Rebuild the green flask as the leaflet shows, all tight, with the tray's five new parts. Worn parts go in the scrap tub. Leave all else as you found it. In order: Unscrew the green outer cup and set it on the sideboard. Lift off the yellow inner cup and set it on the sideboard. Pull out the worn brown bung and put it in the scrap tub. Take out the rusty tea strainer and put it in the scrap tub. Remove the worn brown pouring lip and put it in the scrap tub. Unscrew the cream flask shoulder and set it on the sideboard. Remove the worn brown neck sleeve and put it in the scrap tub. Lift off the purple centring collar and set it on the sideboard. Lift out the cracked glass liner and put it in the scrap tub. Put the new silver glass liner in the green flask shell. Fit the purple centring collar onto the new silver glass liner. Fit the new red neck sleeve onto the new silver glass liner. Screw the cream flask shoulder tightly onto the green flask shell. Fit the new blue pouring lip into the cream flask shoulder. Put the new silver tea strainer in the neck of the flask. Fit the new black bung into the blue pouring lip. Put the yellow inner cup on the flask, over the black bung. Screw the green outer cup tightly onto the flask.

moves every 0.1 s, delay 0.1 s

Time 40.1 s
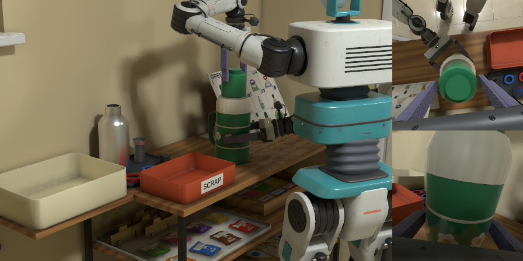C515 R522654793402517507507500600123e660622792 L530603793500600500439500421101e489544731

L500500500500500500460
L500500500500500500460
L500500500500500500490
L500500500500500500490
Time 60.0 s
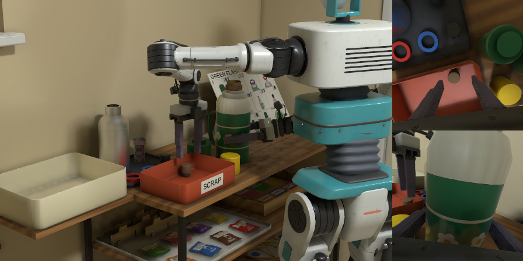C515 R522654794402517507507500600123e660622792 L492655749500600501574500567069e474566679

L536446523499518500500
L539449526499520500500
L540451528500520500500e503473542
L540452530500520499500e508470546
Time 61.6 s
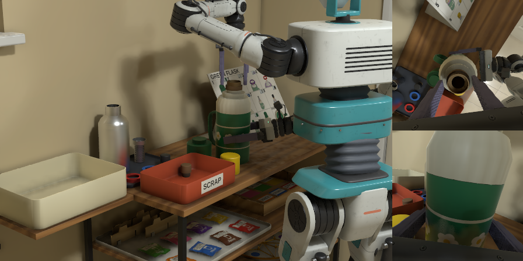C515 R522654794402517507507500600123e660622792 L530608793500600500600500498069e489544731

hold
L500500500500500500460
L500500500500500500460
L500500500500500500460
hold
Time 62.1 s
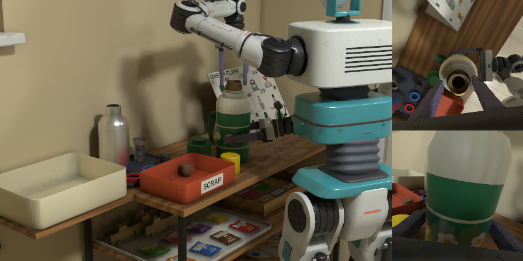C515 R522654794402517507507500600123e660622792 L529608793500600500600500498058e488544730

L500500500500500500460
L500500500500500500490
L500495500500500500490e501494498
L500486500500500500490
L500475500
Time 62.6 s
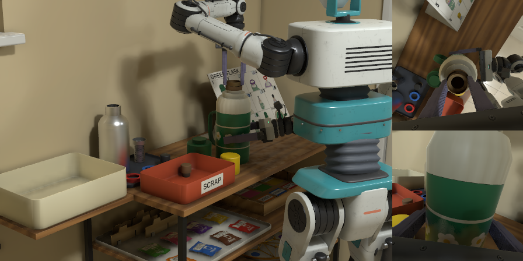C515 R522654794402517507507500600123e660622792 L529607793500600500600500498049e489543730

L500466500
L500465499
L500470499
L496478494
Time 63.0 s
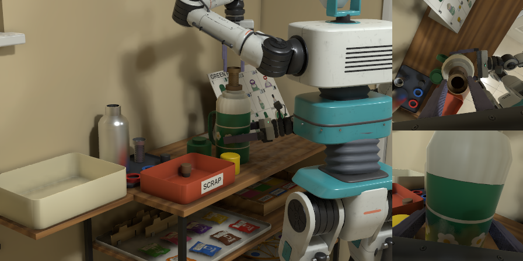C515 R522654794402517507507500600123e660622792 L529594793500600500600500498049e490538730

L489486483500502500500
L479496469500505500500e482501469
L470507455500508500500e474509455
L466517448500510500500e471520447
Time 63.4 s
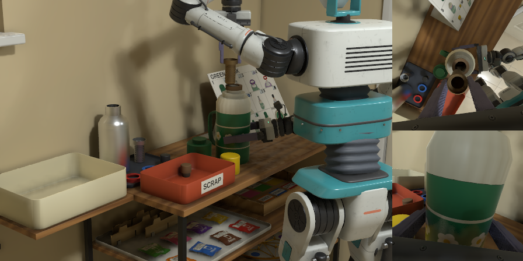C515 R522654794402517507507500600123e660622792 L525588786500600500600500494049e487536723

L465524447499512500500e475525445
L465530449498513500500
L466534451499514501500
L466537451499514501500
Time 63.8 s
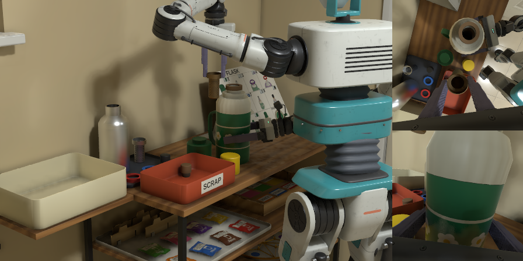C515 R522654794402517507507500600123e660622792 L510598764500600501597500477049e476547698

L467537452499514500500
L467538454499514500500
L467539455499514501500
L468540455500514501500
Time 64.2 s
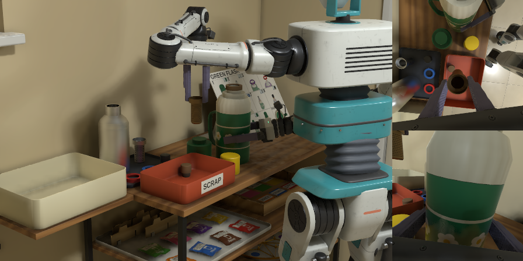C515 R522654794402517507507500600123e660622792 L493617741500600500589500454049e477566666

L468540455500514500500
L468542457500513500500e526521455
L468544458499512501500e526519462
L472547464500511501500
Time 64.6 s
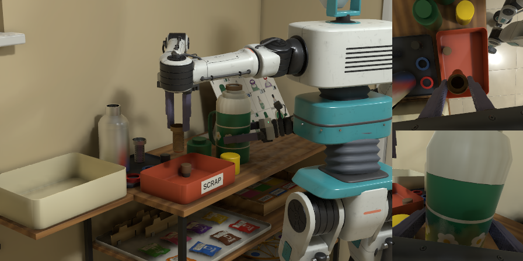C515 R522654794402517507507500600123e660622792 L481632724501600500580500439049e485573649

L479551472500510501500
L486546482500507501500
L494534492e502501498
L499520499
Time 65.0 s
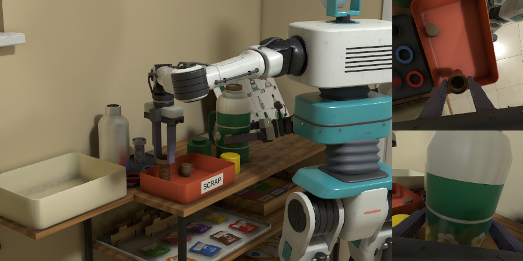C515 R522654794402517507507500600123e660622792 L471655711500600500570500429049e492576640

hold
L500501500
hold
hold
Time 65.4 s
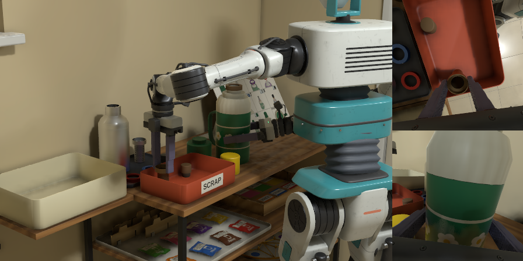C515 R522654794402517507507500600123e660622792 L471659711500600500570500429049e492576640

L500500500500500500529
hold
hold
hold
hold
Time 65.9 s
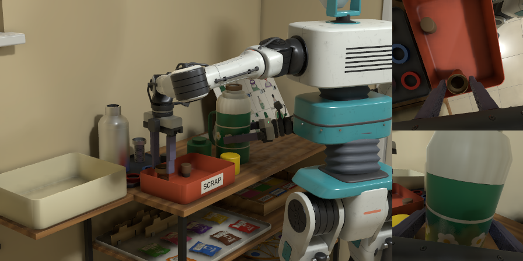C515 R522654793402517507507500600123e660622792 L471659711500600500570500429067e492576640

hold
L500496500
L500490501
L504480506500501500500
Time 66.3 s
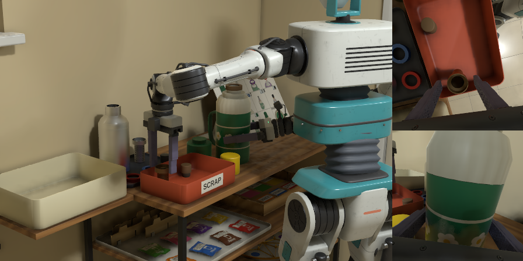C515 R522654793402517507507500600123e660622792 L471657711500600500570500428078e492576640

L510468515500502500500
L518462527500503500500
L525462538499503500500
L528465545499504500500
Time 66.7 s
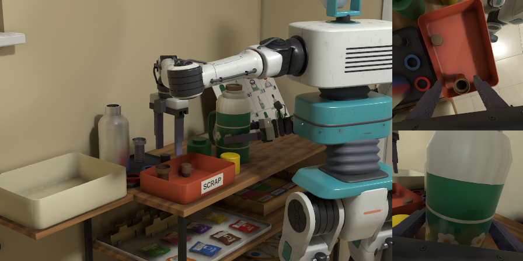C515 R522654793402517507507500600123e660622792 L477644719499600500568501426078e489575643

L529467547500505499500
L530469547500505499500
L531470548500505499500
L531470549500505500500e486473558
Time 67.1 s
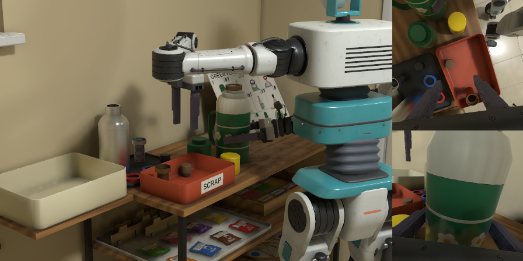C515 R522654793402517507507500600123e660622792 L491628743500600500561500421078e476565670

L531471549501505500500
L531471549501505499500
L533473549500505499500
L534474549501505500500
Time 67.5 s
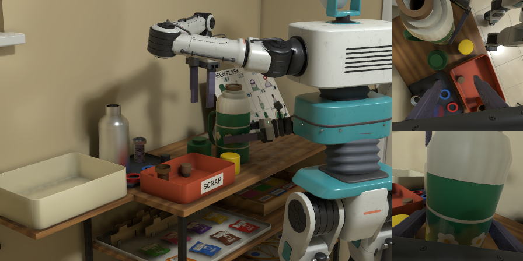C515 R522654793402517507507500600123e660622792 L505615764500600499556500417078e474553696

L536475548501505500500e515476555
L538479547501505499500e520479554
L539484547501504499500e525482553
L536493540501503500500e524489544
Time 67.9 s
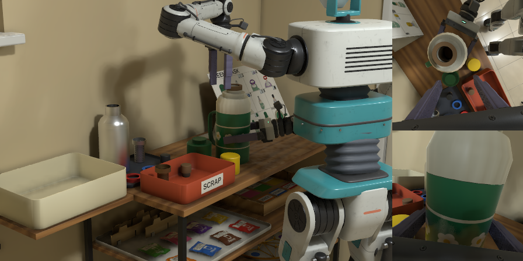C515 R522654793402517507507500600123e660622792 L519606782500600499550500413078e480545715

L528502529501503500500e519496532
L517511516
L506517506
L501516502
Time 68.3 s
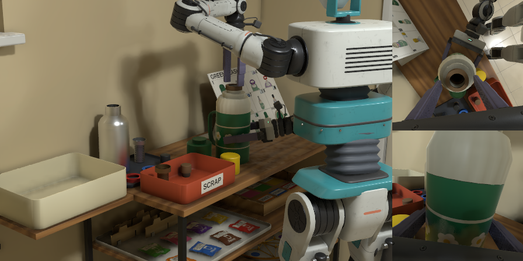C515 R522654794402517507507500600123e660622793 L530608793500600499547500412078e489543730

hold
hold
hold
L500500499
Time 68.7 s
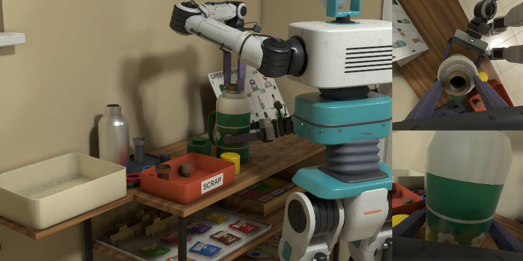C515 R522654794402517507507500600123e660622793 L530611793500600500547500412078e488545731

L500500499500500500460
L500500500500500500460
L500500500500500500460
L500500500500500500460
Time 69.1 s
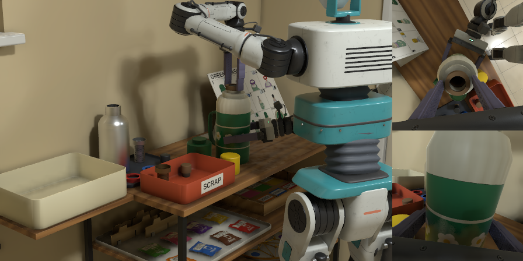C515 R522654794402517507507500600123e660622793 L530611793500600500547500412060e488545731

L500500500500500500490
L500500500500500500490
L500499500500500500490
L500492500
L499485498
L494484488500502500500
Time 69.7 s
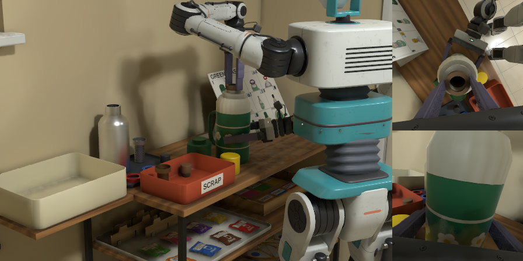C515 R522654793402517507507500600123e660622793 L530610793500600500547500412058e488544730

L487489476500503500500
L480498462500505500500e480502463
L475507450499508500500e476508451
L473517445499510500500e476517445
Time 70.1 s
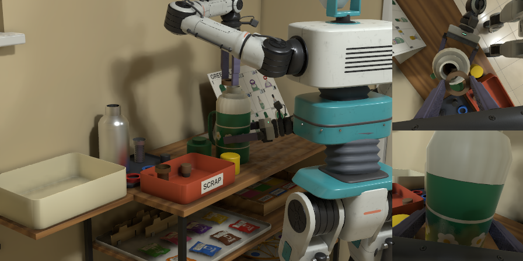C515 R522654794402517506507500600123e660622792 L525606784500600501543501410058e483544720

L474525446499511500500e480523444
L476532448499512500500
L478536450499512500500
L479539452499512500500
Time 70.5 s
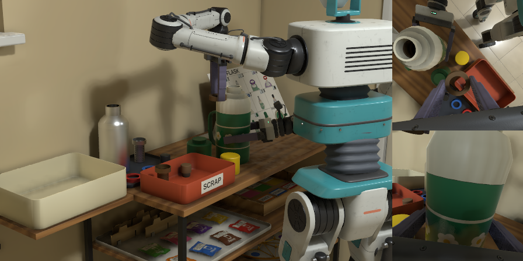C515 R522654794402517507507500600123e660622792 L513616760500600501528501404058e474553695

L479540454499513500500
L480541454499513501500
L480542455500512501500
L480542455500512500500
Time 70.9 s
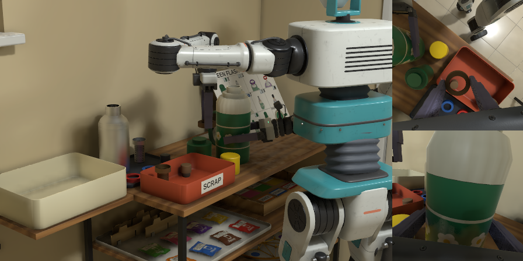C515 R522654794402517507507500600123e660622792 L503636737500600500507500400058e477568664

L480542456500512500500e526515447
L480544458500511501500e527512454
L481546461500510501500e524505465
L484549468499509500500e514500480
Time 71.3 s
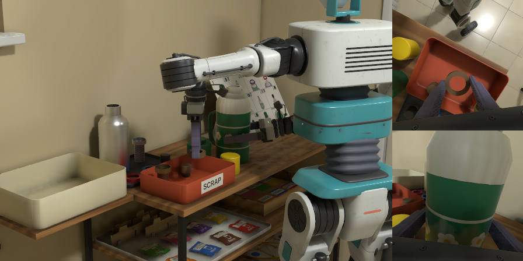C515 R522654794402517507507500600123e660622792 L495655719501600501490501401058e488572644

L488549478500507500500e502494497
L493540489500504501500e492491509
L498527496e490493513
L500513499e494497508
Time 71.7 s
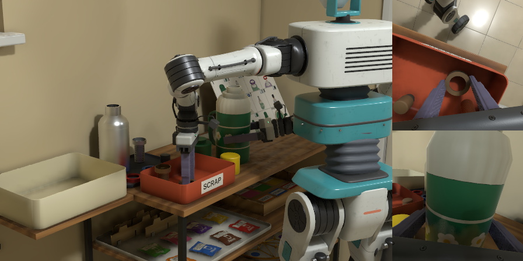C515 R522654794402517507507500600123e660622792 L490674711500600500481500402058e487570646

hold
hold
L500500501500500500537
hold
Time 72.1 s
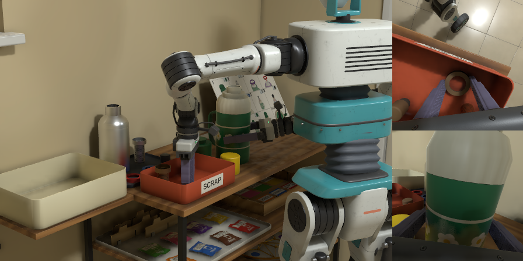C515 R522654794402517507507500600123e660622792 L490676711500600500481500402058e486569646

hold
L500500500
hold
hold
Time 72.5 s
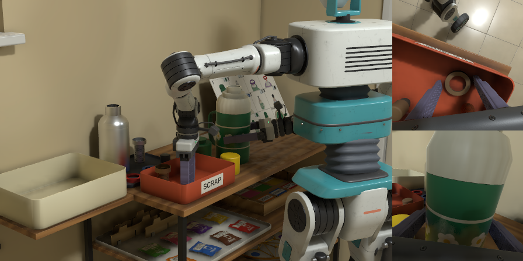C515 R522654793402517507507500600123e660622792 L490676711500600500481500402095e486569647

hold
hold
L500499500
L500494500
L501485501500501500500
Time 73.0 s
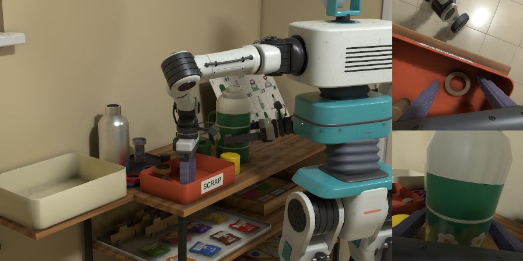C515 R522654793402517507507500600123e660622792 L490676711500600500481500402095e486569646

L504470509500505500500
L508457519500511500500
L514452530500516500500
L519454538500519500500
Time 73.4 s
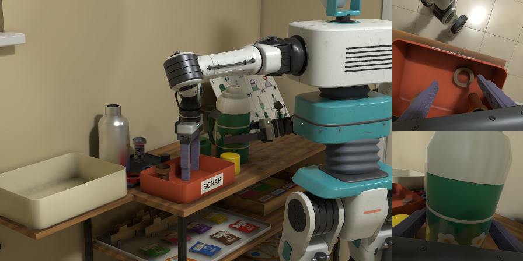C515 R522654793402517507507500600123e660622792 L493661716500600500470500405095e488569644

L523457543500521500500
L525460545499522499500
L527461545499524499500
L527461546500524500500
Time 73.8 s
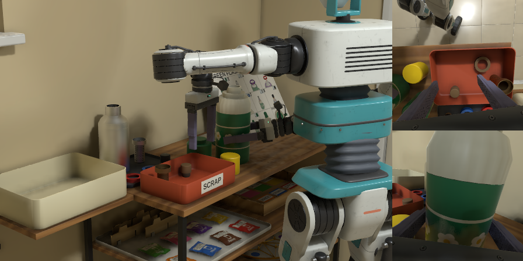C515 R522654793402517507507500600123e660622792 L504640737500600500438500422095e476567668

L527462546501525500500e490482564
L528463546500525499500e495477563
L528463546500524499500
L528464547501523499500
